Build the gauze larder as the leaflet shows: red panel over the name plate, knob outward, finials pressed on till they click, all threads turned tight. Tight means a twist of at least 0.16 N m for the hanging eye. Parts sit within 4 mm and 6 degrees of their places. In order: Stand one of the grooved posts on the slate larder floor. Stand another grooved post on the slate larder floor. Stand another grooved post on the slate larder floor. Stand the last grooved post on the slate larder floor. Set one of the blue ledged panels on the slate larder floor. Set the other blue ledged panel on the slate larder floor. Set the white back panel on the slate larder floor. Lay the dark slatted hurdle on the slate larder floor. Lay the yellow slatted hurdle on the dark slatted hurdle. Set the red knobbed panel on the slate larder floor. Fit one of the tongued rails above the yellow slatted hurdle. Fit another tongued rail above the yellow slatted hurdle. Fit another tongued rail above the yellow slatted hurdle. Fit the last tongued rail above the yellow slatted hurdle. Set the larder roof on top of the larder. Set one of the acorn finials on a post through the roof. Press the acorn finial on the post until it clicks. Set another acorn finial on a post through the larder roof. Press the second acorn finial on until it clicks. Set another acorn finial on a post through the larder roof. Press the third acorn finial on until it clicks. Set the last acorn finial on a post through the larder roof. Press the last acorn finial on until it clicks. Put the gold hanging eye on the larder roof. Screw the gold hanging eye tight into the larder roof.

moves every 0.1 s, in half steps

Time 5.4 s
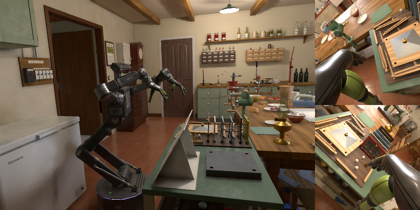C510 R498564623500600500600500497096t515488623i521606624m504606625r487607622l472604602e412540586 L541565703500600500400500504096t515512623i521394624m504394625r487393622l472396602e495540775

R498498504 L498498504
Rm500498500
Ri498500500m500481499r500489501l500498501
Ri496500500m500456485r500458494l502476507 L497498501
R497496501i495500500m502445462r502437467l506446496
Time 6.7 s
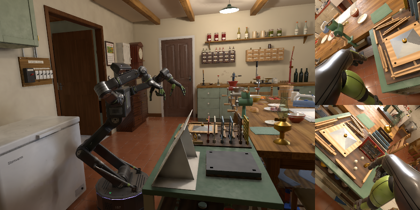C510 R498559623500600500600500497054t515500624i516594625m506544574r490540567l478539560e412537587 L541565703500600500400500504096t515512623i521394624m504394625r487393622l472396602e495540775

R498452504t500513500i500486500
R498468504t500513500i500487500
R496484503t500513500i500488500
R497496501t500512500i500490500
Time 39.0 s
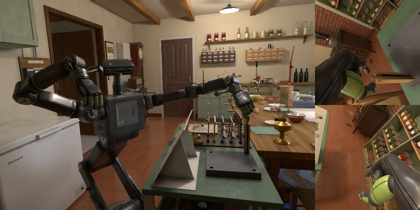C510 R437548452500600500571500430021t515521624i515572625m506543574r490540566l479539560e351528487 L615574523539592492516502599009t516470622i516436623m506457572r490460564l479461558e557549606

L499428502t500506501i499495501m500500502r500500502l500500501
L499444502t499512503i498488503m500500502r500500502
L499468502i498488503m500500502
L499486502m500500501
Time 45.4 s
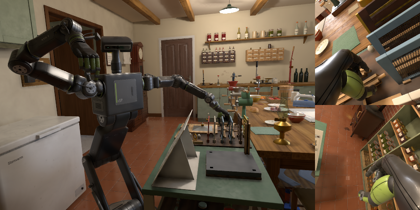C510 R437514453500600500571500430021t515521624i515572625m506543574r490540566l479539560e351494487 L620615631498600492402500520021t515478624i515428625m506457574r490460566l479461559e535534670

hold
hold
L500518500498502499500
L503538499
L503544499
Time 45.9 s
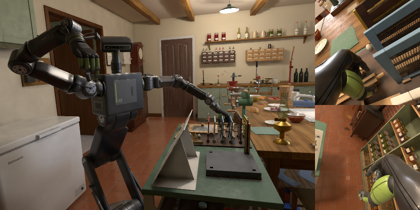C510 R437514453500600500571500430021t515521624i515572625m506543574r490540566l479539560e351494487 L621619631499600491402500521021t515478624i515428625m506457574r490460566l479461559e537534668

L503538499
L500524500
hold
hold
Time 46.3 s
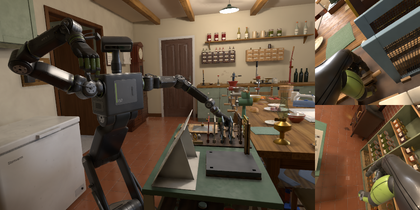C510 R438514452500600500571500430021t515521624i515572625m506543574r490540566l479539560e351494487 L621625631499600491402500521021t515478624i515428625m506457574r490460566l479461559e540535664

hold
hold
Lt500495500i500505500
hold
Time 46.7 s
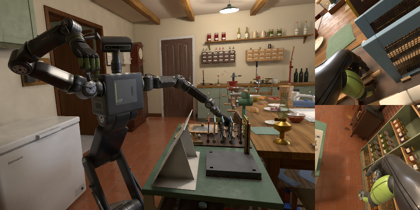C510 R437514452500600500571500430021t515521624i515572625m506543574r490540566l479539560e351494487 L621625631499600491402501521020t515478624i515429626m506457574r490460566l479461559e540535665

Lt500495500i500505500
Lt500495500i500506500
Lt500496500
Lt500496500i500506500
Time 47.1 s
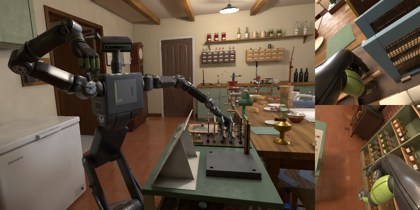C510 R438514452500600500571500430021t515521624i515572625m506543574r490540566l479539560e351494487 L621625631499600491402501521011t515471625i515435626m506457574r490460566l479461559e540535665

Lt500499499i500503499
Lt500496499i500505499m500500498r500500499l500500499
Lm500500497r500500497l500500498
Lt501494499i501505499m500500497l501500497
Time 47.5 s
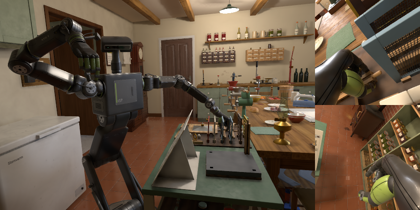C510 R438514452500600500571500430021t515521624i515572625m506543574r490540566l479539560e351494487 L621625631499600491402501521010t515472624i515437626m506457573r490460565l478461558e540535665

Lm500500497r500500497
Lm500500497l500499498
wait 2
Lt500495499m500500499r499499499
L499488502
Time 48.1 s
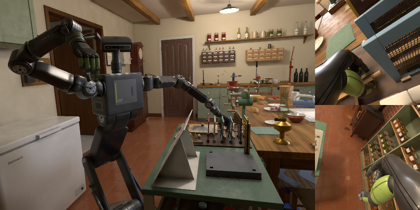C510 R438514452500600500571500430021t515521624i515572625m506543574r490540566l479539560e351494487 L621625631499600491402500521010t515471624i516437626m506456569r490459561l478460555e540535665

L500472504
L502456510
L501446514
L500436521
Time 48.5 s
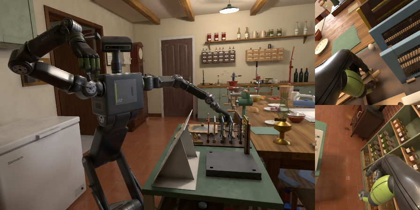C510 R438514452500600500571500430021t515521624i515572625m506543574r490540566l479539560e351494487 L622618633499600491402501521010t515471624i516437626m506456568r490459561l478460555e536534668

L504424527499500502500
L507420538
L508418549
L510420558
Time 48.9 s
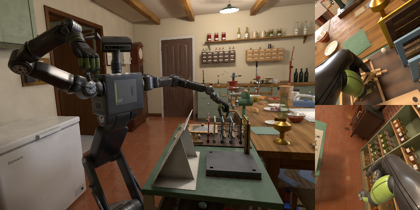C510 R438514453500600500571500430021t515521624i515572625m506543574r490540566l479539560e351494487 L623601641498600491402500521010t515471624i516437626m506456568r490459561l478460555e531533674

L514426564
L514430568
L514430568
L511422565
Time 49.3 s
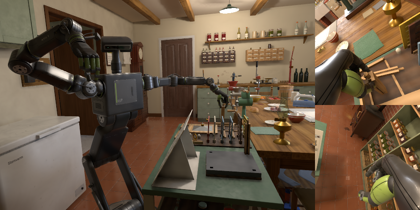C510 R438514453500600500571500430021t515521624i515572625m506543574r490540566l479539560e351494487 L627584658498600491402500520010t515471624i516437626m506456568r490459561l478460555e529533675

L509410555
L506396540
L504386518
L501378503
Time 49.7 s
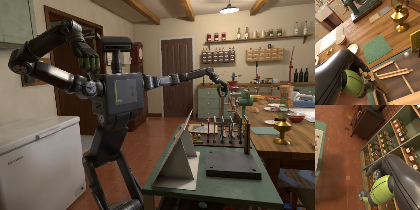C510 R437514453500600500571500430021t515521624i515572625m506543574r490540566l479539560e351494487 L628565665498600490402500521010t515471624i516437626m506456568r490459561l478460555e532532673

L499372497
L498370492502502501500
L496374482502504501500
L487388457503510499500t502495499e532460456
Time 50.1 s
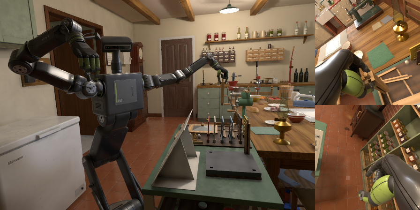C510 R438514453500600500571500430021t515521624i515572625m506543574r490540566l479539560e351494487 L627536663498599490403500523010t515471624i516437626m506456568r490459561l478460555e541526663

L473410427503516499500e513474480
L463444403503522499500e500498500
L457484389503528499500e490516515
L454514383502530501500
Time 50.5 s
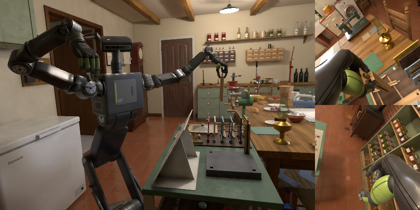C510 R437514452500600500571500430021t515521624i515572625m506543574r490540566l479539560e351494487 L619527642498600493408501540010t516471625i516437626m506456568r490459561l478460555e541524663

L453528380502532501500
L454534378500532500500
L452534377500530500500
L452534377500530500500
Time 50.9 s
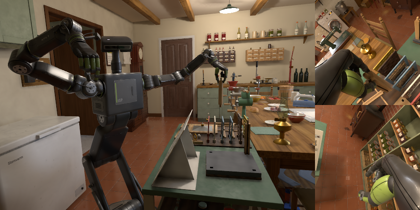C510 R438514453500600500571500430021t515521624i515572625m506543574r490540566l479539560e351494487 L609535617496600496419500559010t516471625i516437626m506456568r490459561l478460555e539528666

L452534377498530499500
R498500499 L454534378498530499500
L454534378500532500500
L454534378500532500500
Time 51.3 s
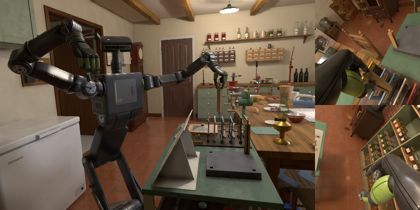C510 R438514452500600500571500430021t515521624i515572625m506543574r490540566l479539560e351494487 L600542592496600497435500576010t516471625i516437626m506456568r490459561l478460555e541528663

L453534380498530499500
L453534380499530497500e527490458
L453534380501530498500e531488451
L454532383499530497500t499495499
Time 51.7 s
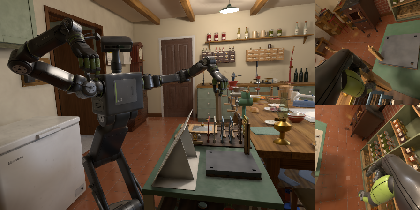C510 R438514452500600500571500430021t515521624i515572625m506543574r490540566l479539560e351494487 L590550566497600499454500589010t516471625i516437626m506456568r490459561l478460555e548526654

L452534382498530499500
L454532383498530499500
L454532383501530498500
L453532384501530498500e528500409
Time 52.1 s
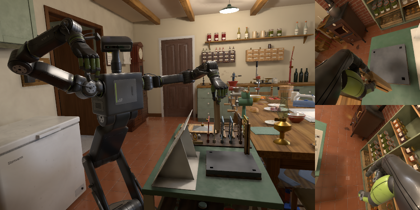C510 R438514452500600500571500430021t515521624i515572625m506543574r490540566l479539560e351494487 L580558540497600500475499597010t515471625i516437626m506456568r490459561l478460555e555526637

L454532385499530497500e522500407
L454532385497530496500e517502400
L453532384499530497500
L454532387498530499500
